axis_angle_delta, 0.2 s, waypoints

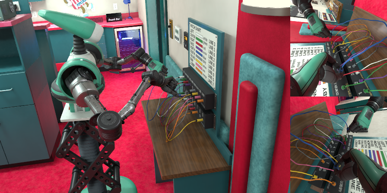R 493 -140 1076, 70 -12 -70, 16 99 -1, 1, tips 15 35 124, 16 59 126, 7 45 63, -10 43 56, -22 42 51. L 483 90 1081, 69 14 -71, -19 98 1, 1, tips 15 -36 125, 15 -59 127, 7 -45 63, -10 -43 56, -22 -41 51. Base. Camera 216 -1347 1638, 8 91 -41, 99 -13 -8

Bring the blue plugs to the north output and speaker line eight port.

right position: 2.5 1.9 -0.1; rotation: 0.05 -0.06 1.00 6.5; gripper: 0.0; thumb: 0.1 1.4 -0.5; index: 0.2 -1.4 -0.5; middle: 0.0 0.0 0.0; ring: 0.0 0.0 0.0; little: 0.0 0.0 0.0
left position: 1.9 -4.8 0.4; rotation: -0.05 0.05 -1.00 7.0; gripper: 0.0; thumb: 0.2 -1.8 -0.6; index: 0.3 1.8 -0.7; middle: 0.0 0.0 0.0; ring: 0.0 0.0 0.1; little: 0.1 0.0 0.1
base: 0.0 0.0 0.0
